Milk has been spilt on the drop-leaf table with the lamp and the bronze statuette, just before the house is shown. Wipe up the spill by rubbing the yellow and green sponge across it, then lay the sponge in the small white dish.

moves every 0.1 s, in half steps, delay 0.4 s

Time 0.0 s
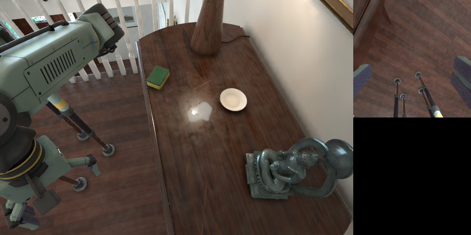C563 R446608260503598479427487432120e453584356

hold
R510504514501492496500
R527512537503480491500
R539516554505472487500e468498550
R544518562505468485500e459496556
R543520566506466483500e458498553
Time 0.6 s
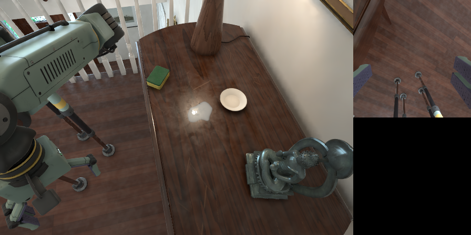C563 R447608261505598479429489431120e452584357

R542520568506466483500e459500551
R540520567506466483500e458500549
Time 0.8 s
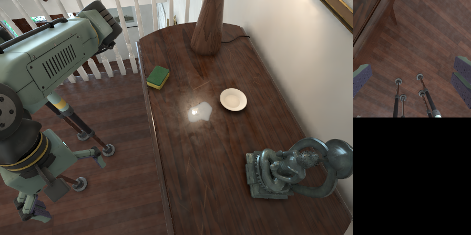C563 R451610267511598481436493423120e449584362

R538520566505466485500e457500544
R536518566505468485500e458502542
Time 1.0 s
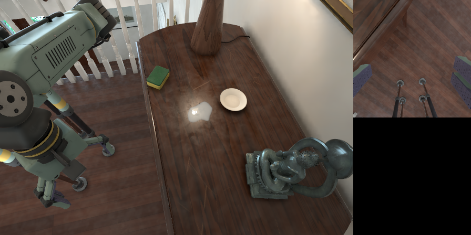C563 R456612274519597485446498416120e444584368

R535518569506468483500e457502538
R535520571506466483500e456500535
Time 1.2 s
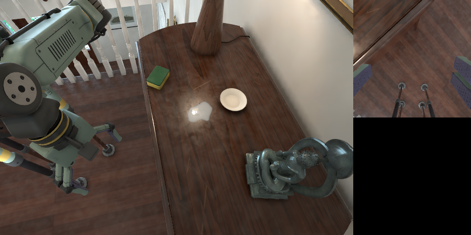C563 R460615282527596490458503409120e440585373

R533520571506466483500e457500532
R530520572506466483500e458500530
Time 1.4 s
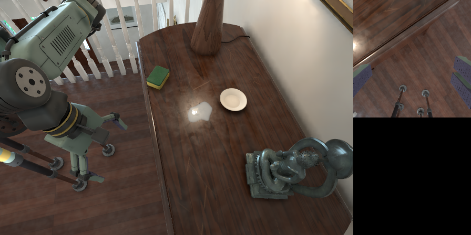C563 R465617289533594495469506405120e435585378

R528520573506466483500e459502528
R525520574506466483500e457500525
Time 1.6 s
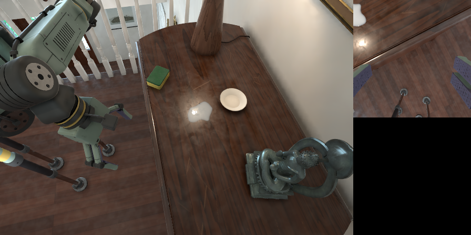C563 R468619297539592502482510402120e430585382

R523522574506466483500e459500522
R521520573505468485500e462500518
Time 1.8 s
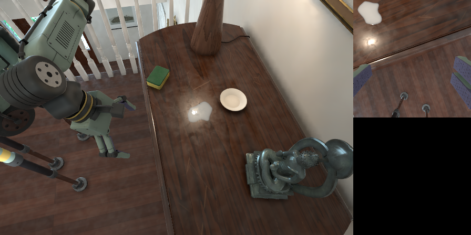C563 R472621305544589509495512401120e425585385

R519520574505468485500
R516522575506466483500
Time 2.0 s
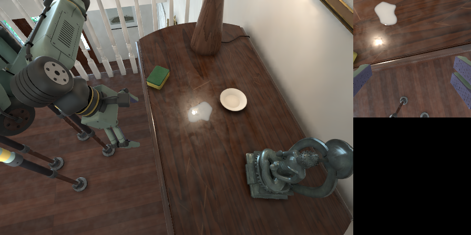C563 R474623313548586517509514401120e421586388

R514524575506466483500
R512522576506466483500
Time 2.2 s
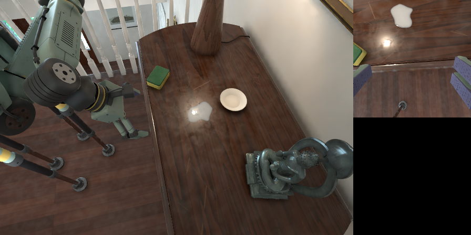C563 R477626321550583525522515404120e416586390

R508522575505468485500e471498509
R505524576505466485500e472496507
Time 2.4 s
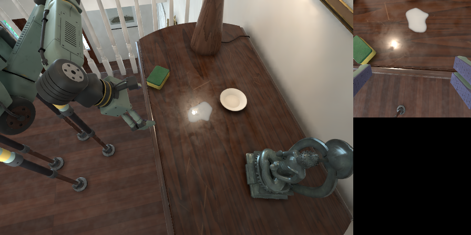C563 R479628329552579533535515408120e413587392

R504524573505466485500
R502524573506468483500
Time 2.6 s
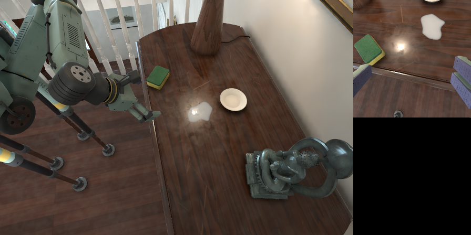C563 R480631337552575541548514413120e410588394

R499526576506468483500
R495528575505466485500
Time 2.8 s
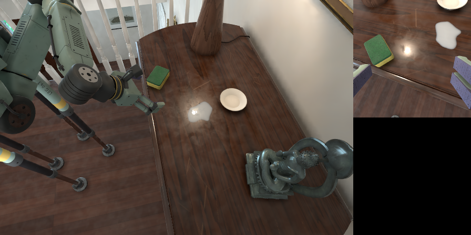C563 R481633346550571549560513421120e406587395

R493528574505466485500
R490526571505468485500
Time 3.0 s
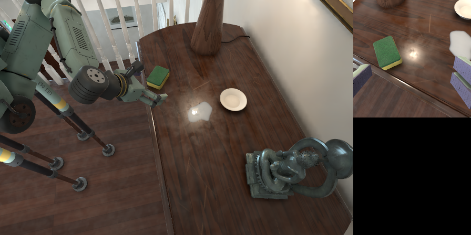C563 R481636354548567557570510429120e404588396

R490526566505470485500
R493518544506478489500
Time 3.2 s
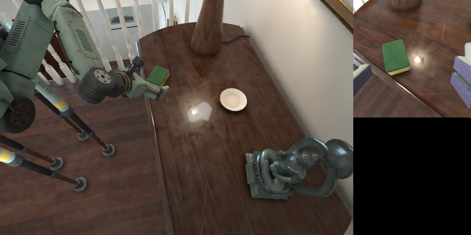C563 R481639362544563564579507439120e402590397

R496508518
R499500502500498500500
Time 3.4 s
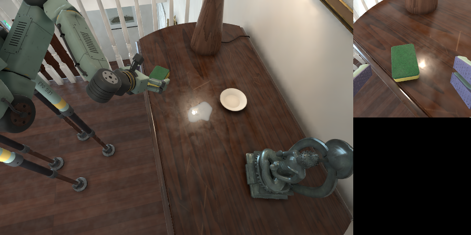C563 R480642370539560570586503449120e401591398

R500500500
R500500500500500500488
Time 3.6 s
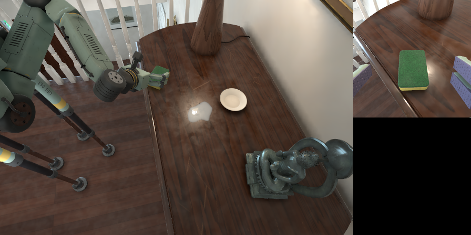C563 R479644376535556575590500457120e400593399

R505514504
R515536512500502500477e508510501
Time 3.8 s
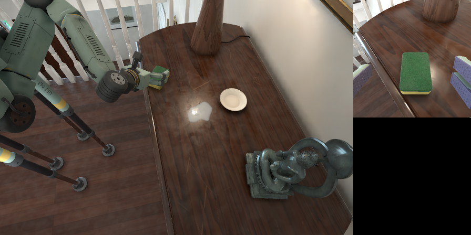C563 R479645376535556575591500458120e400593399

R520550515
R516548516500502500475
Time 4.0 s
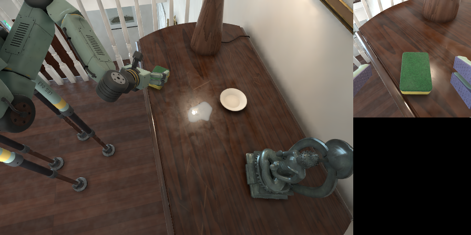C563 R479645376535556575591500458120e400593399

R510536514
R507526511
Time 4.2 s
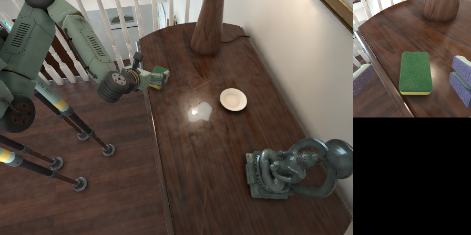C563 R480648378535556575591500458110e401594399

R504516506
R501506503
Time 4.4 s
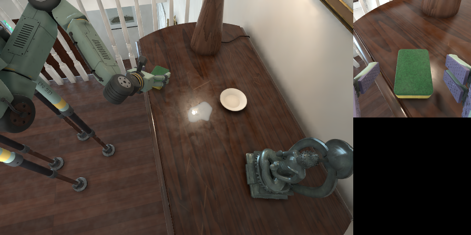C563 R482654380535556575590500457093e402597399

hold
R500500500500500500460
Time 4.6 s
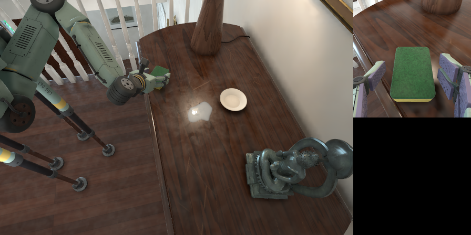C563 R483657381536556575590500457085e403598400

hold
hold
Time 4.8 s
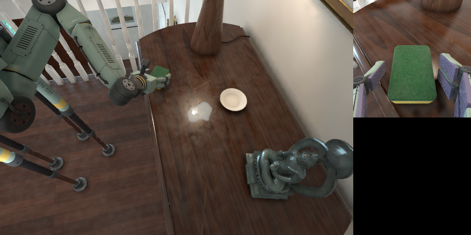C563 R483657381536556575590500457085e403599400

hold
hold
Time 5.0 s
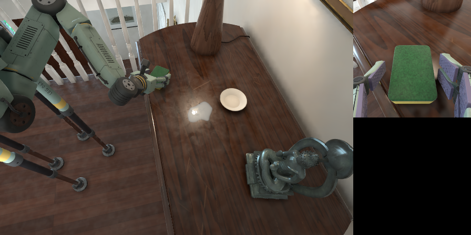C563 R483658381536556575590500457084e403599400

hold
hold
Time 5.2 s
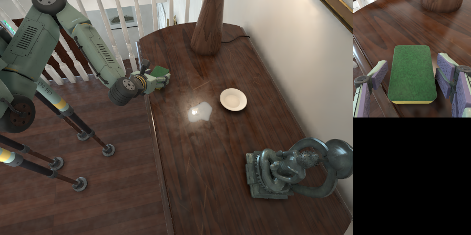C563 R483658381536556575590500457071e403599400

hold
hold
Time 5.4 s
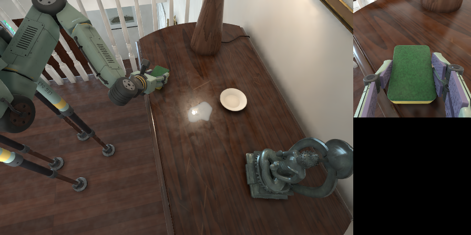C563 R483657381536556575590500457056e403599400

hold
R509480493499508502500
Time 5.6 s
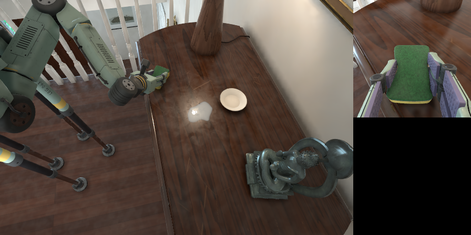C563 R483657381536556575590500457047e403598400

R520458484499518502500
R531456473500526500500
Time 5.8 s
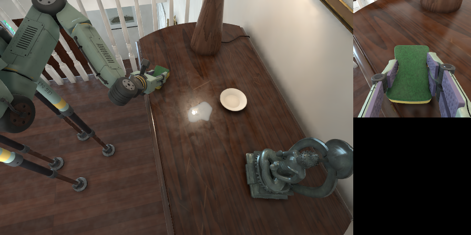C563 R483657381536556575590500457047e403598400

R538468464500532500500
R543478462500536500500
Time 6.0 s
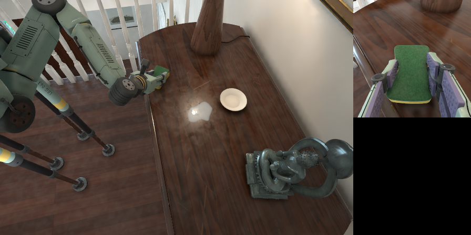C563 R484656380537556574589500455047e402597400

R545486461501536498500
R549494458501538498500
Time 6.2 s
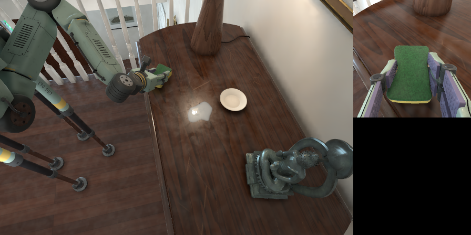C563 R487651378544557570585500447051e400595399

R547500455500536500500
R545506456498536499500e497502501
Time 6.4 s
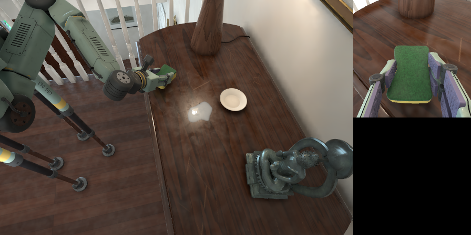C563 R492648373552557563577500436052e399594399

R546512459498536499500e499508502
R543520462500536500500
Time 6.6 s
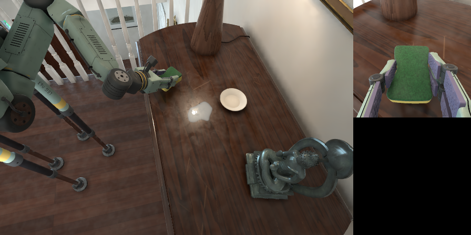C563 R497647369561556556567500426052e399594399

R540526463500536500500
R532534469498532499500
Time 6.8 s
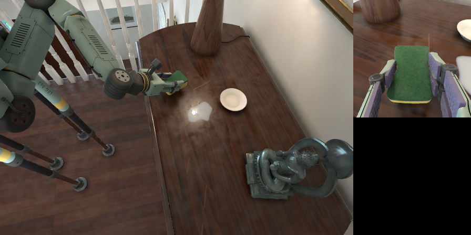C563 R502648364568556547557500418052e400594399

R522536478498524499500
R510524491500512500500
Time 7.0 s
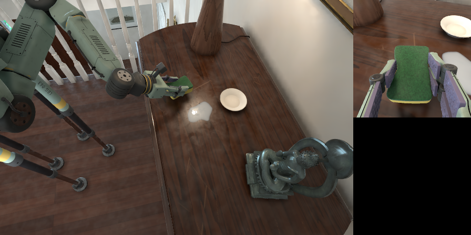C563 R507650360573556538546500411047e400596400

hold
R498502499
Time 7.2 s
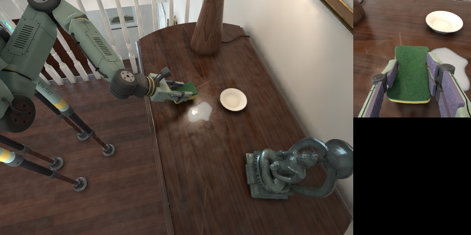C563 R511653356577557528534500406047e400599401

hold
hold
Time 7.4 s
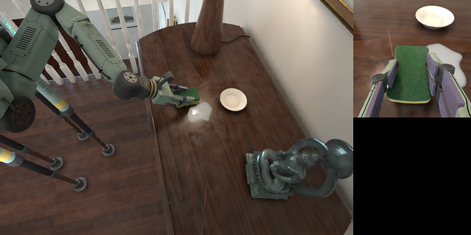C563 R512656355579557524529500404047e400601401

hold
R500508500
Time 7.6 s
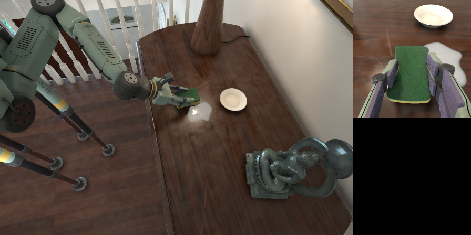C563 R512656355579557524529500404047e400601401

R502512494
R512510466
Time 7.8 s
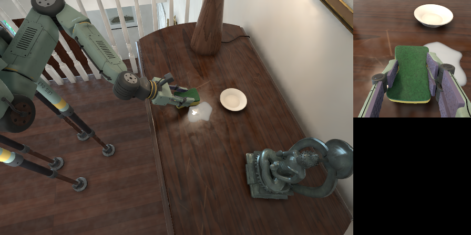C563 R512656355579557524529500404047e400601401

R521506433
R526506412
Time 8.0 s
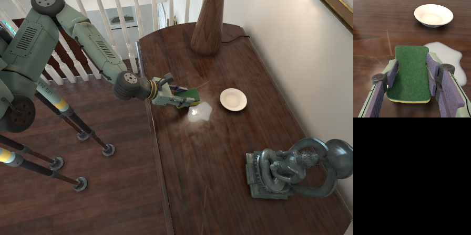C563 R512657355579557524529500404047e400602401

R526504407
R527502410
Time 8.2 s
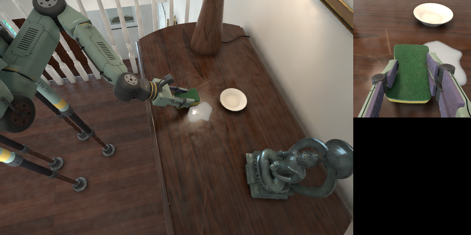C563 R513658352579556524529500404047e403602401

R530502415
R539504437
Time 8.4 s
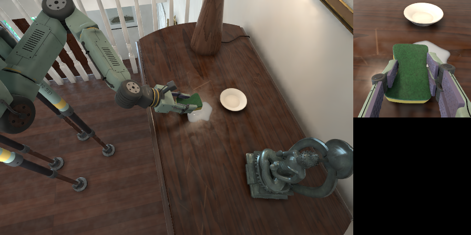C563 R516658343579556524529500404047e413603398

R550504466
R565504495498502499500
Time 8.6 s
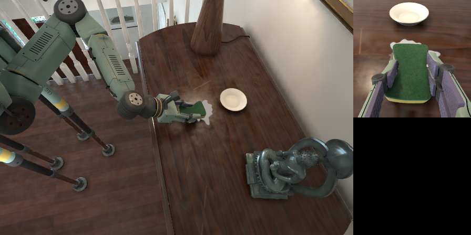C563 R518658334579556525529501404047e423604393

R575504515
R558502533
